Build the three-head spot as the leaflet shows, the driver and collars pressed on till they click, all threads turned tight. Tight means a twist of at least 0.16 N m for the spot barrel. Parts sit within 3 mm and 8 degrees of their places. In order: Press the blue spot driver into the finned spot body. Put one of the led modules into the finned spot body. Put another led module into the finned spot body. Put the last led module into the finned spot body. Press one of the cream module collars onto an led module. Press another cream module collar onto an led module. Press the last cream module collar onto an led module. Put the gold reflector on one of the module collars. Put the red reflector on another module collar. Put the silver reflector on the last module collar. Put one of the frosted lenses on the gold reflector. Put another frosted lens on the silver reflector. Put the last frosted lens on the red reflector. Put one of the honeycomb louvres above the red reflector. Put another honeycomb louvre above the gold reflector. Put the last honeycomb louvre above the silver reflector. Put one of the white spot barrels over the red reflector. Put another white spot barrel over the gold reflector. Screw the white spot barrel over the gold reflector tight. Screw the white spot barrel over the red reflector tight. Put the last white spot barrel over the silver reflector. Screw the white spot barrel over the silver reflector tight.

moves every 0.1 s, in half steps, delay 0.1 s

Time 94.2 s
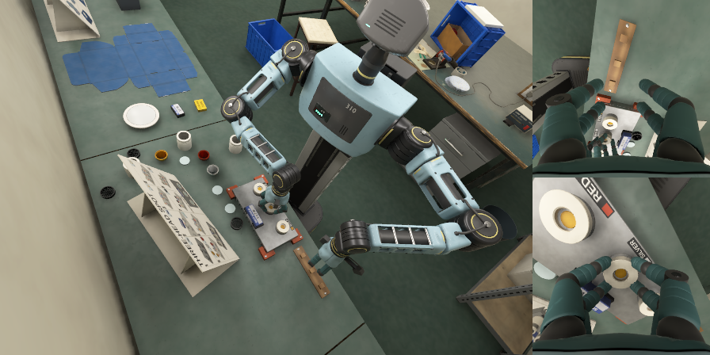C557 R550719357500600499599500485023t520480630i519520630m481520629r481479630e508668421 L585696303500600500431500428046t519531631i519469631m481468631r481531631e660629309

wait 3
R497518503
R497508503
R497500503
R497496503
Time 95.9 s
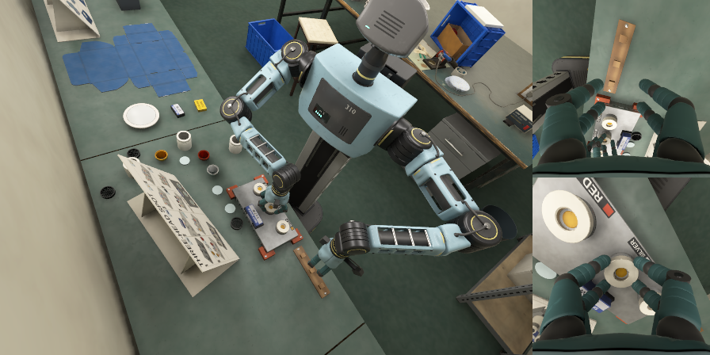C557 R549719357500600500599500485029t521478629i519524631m481523630r481476631e507667421 L585696302500600500431500428046t519531631i519469631m481468631r481531631e660629309

Rt498492501i500509500m500510501r500493500
Ri500504500m500505501r500497500
Rm500501501
hold
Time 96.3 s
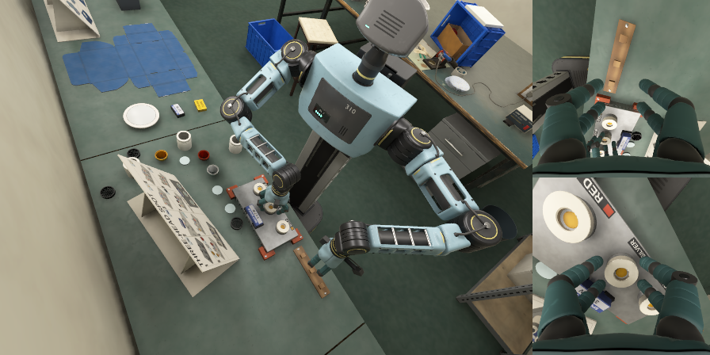C557 R549719357500600500599500485046t520469630i519531631m481532631r481469631e508667421 L585696302500600500431500428046t519531631i519469631m481468631r481531631e660629309

R496486504
R489462508
R463452519t499500500
R427458534
R396476548
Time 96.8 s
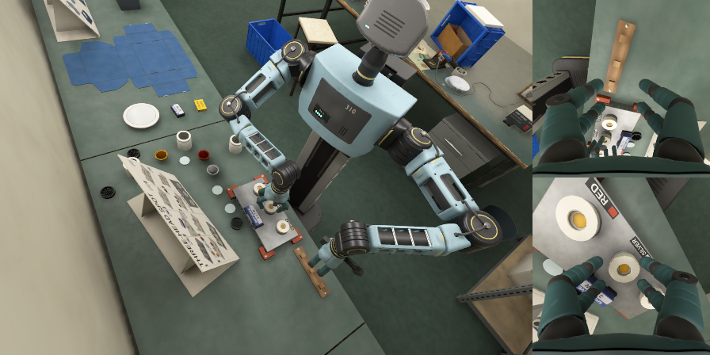C557 R548714357500600500599500485047t519469631i519532631m481531631r481469631e506666421 L585696302500600500431500428046t519531631i519469631m481468631r481531631e660629309

R377490555
R372498557
R372502557
R373502559
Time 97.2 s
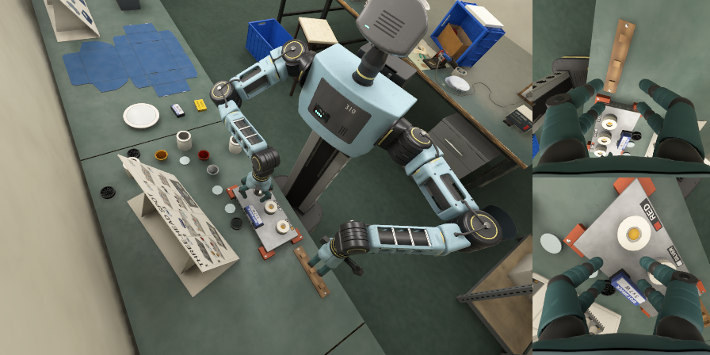C557 R529711365500600499599500485047t518469631i519532631m481531631r481469631e496663435 L585696302500600500431500428046t519531631i519469631m481468631r481531631e660629309

R373504559
R373504559
R373506556
R373506556
